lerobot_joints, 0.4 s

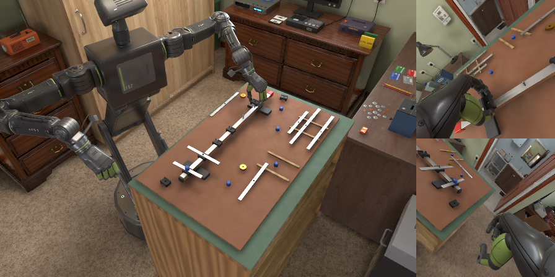R joints 89 88 -86 126 83 -57 16, 402 -310 1012, 0 0 -100, 90 43 0, 15, tips 18 26 107, 17 68 107, 6 43 74, -10 40 66, -21 39 60. L joints 94 102 -103 126 58 -56 48, 370 447 956, 0 0 -100, -97 -25 0, 31, tips 15 -22 124, 24 -68 126, 7 -68 126, -10 -42 56, -22 -42 51. Torso joints 435. Base. Camera 1237 -466 1926, -58 42 -70, 61 79 -3
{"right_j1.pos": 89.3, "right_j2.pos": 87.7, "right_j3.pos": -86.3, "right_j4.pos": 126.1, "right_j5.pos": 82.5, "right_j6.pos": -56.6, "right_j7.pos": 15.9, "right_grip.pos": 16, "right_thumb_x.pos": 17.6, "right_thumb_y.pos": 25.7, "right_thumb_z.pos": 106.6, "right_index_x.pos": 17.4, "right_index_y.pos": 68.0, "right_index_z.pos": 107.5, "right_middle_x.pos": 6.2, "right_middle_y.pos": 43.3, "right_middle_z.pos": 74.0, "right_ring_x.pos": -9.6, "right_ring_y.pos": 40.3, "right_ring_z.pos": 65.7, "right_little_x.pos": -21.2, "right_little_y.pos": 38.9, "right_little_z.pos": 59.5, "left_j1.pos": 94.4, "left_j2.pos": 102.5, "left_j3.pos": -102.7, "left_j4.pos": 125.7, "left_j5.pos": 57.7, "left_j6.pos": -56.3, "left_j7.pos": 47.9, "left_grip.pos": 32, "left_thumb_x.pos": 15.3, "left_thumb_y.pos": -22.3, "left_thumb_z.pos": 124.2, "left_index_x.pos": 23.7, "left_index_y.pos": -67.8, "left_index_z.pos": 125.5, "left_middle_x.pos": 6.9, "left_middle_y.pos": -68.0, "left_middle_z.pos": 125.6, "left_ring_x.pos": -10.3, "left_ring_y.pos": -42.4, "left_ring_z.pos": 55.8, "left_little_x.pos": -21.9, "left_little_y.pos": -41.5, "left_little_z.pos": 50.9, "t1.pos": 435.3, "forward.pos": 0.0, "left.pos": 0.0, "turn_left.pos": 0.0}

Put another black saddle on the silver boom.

{"right_j1.pos": 89.3, "right_j2.pos": 87.7, "right_j3.pos": -86.3, "right_j4.pos": 126.1, "right_j5.pos": 82.5, "right_j6.pos": -56.6, "right_j7.pos": 15.9, "right_grip.pos": 16, "right_thumb_x.pos": 17.5, "right_thumb_y.pos": 25.4, "right_thumb_z.pos": 107.2, "right_index_x.pos": 17.4, "right_index_y.pos": 68.0, "right_index_z.pos": 107.4, "right_middle_x.pos": 6.2, "right_middle_y.pos": 43.4, "right_middle_z.pos": 73.7, "right_ring_x.pos": -9.7, "right_ring_y.pos": 40.0, "right_ring_z.pos": 64.9, "right_little_x.pos": -20.7, "right_little_y.pos": 39.4, "right_little_z.pos": 59.7, "left_j1.pos": 92.0, "left_j2.pos": 101.4, "left_j3.pos": -105.8, "left_j4.pos": 124.8, "left_j5.pos": 53.2, "left_j6.pos": -52.3, "left_j7.pos": 51.3, "left_grip.pos": 16, "left_thumb_x.pos": 16.4, "left_thumb_y.pos": -43.0, "left_thumb_z.pos": 119.2, "left_index_x.pos": 22.7, "left_index_y.pos": -56.5, "left_index_z.pos": 122.7, "left_middle_x.pos": 6.3, "left_middle_y.pos": -57.5, "left_middle_z.pos": 122.1, "left_ring_x.pos": -10.6, "left_ring_y.pos": -42.7, "left_ring_z.pos": 55.5, "left_little_x.pos": -21.4, "left_little_y.pos": -41.5, "left_little_z.pos": 50.9, "t1.pos": 435.4, "forward.pos": 0.0, "left.pos": 0.0, "turn_left.pos": 0.0}
